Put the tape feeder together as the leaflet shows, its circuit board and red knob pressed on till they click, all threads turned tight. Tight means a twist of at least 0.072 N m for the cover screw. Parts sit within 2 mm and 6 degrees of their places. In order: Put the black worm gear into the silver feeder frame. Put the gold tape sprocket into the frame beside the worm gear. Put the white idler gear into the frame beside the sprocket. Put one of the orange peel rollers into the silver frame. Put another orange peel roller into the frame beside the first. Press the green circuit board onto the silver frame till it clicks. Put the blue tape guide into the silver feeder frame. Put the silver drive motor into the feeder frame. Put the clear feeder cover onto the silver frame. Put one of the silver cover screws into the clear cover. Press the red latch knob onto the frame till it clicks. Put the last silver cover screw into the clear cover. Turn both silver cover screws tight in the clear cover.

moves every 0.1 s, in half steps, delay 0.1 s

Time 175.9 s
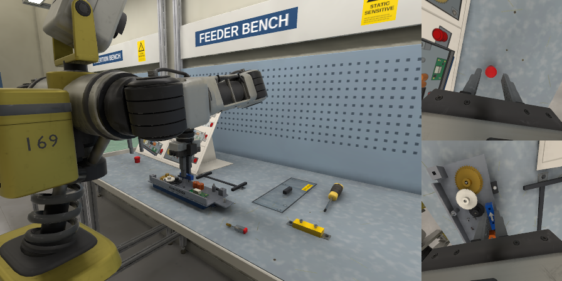C511 R476571455501600500567500574013e523494405 L407569536513598488433500426045e366500481

R500512500
R500510500
R500508500
hold
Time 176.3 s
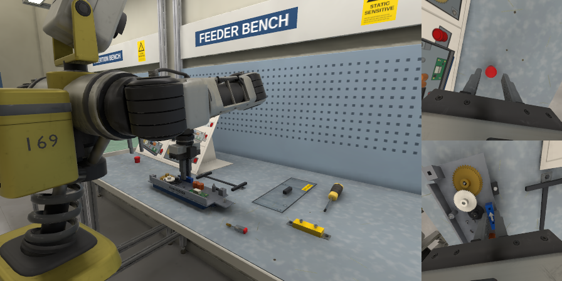C511 R476573455501600500567500574013e523495406 L407569536513598488433500426045e366500481

hold
R500504500500500500510
hold
hold
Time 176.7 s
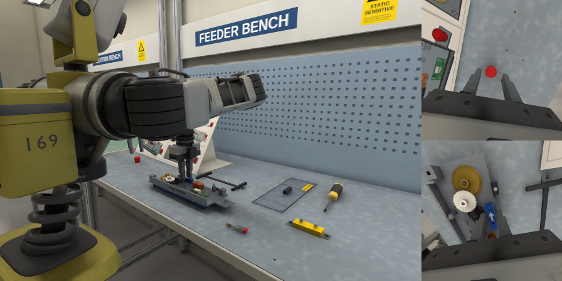C511 R476574455500600500567500574023e523495406 L407569536513598488433500426045e366500481

hold
R500494500
R502472498
R506448490
R525438459502498502500
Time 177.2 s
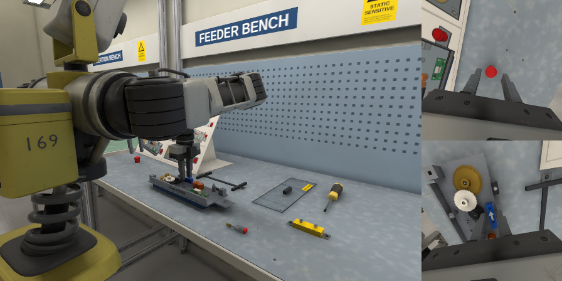C511 R477572455500600500567500574023e523494405 L407569536513598488433500426045e366500480

R546444425502496504503
R559466402504496506500
R565488392504494506503e579484387
R566500386504494506500
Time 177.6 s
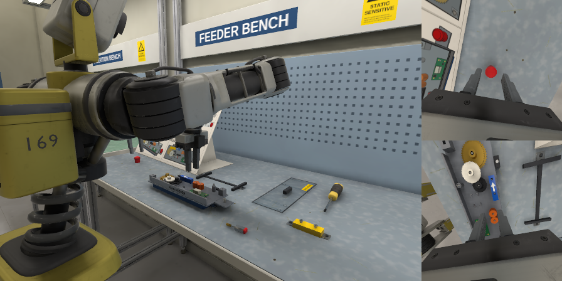C511 R485560441498600503565499576026e536487391 L407569536513598488433500426045e366500481

R566502384504494508500
R566502386504492508500
R568502386504492508503
R568502386502494506500
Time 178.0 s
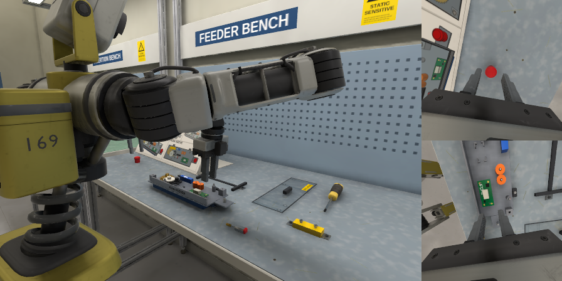C511 R500560417492599507561499579029e550489360 L407569536513598488433500426045e366501480

R566506386502494506500
R559526394502494506500
R551548408502494504500
R532558445500496502500
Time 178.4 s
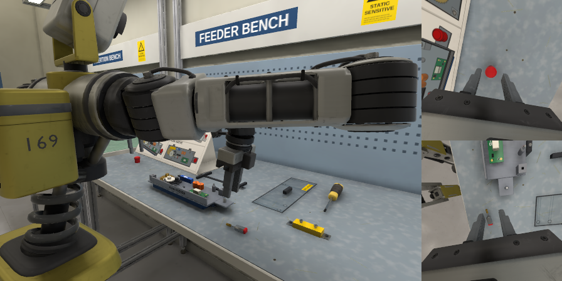C511 R514562393487599510558499581032e548499321 L407569536513598488433500426045e366501480

R511558478
R504536496
R502512498
hold
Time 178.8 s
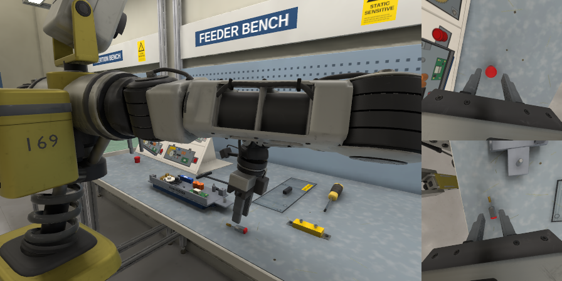C511 R518573385486598510556500583032e544503312 L407569536513598488433500426045e366501480

hold
R500516500
R498532500
R500530500
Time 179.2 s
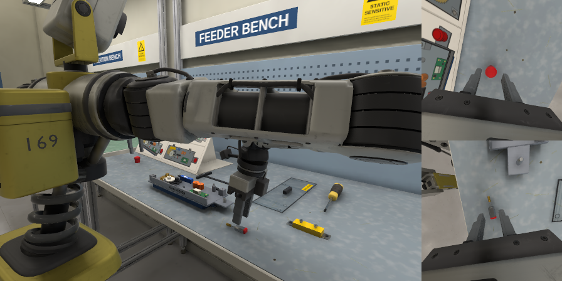C511 R518575385486598510557500583032e544503312 L407569536513598488433500426045e366501480

R500522500500500500497
R500512500
R500506500
R500502500500500500471
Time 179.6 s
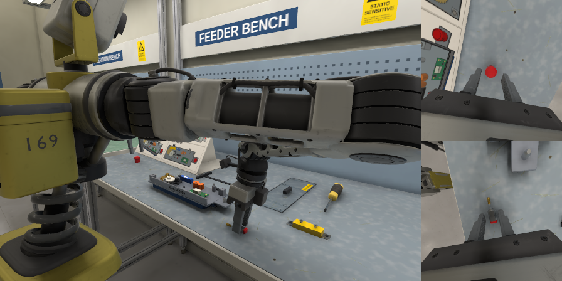C511 R518580385486598510556500583029e545504314 L407569536513598488433500426045e366501480

hold
hold
R500496500
R500472500
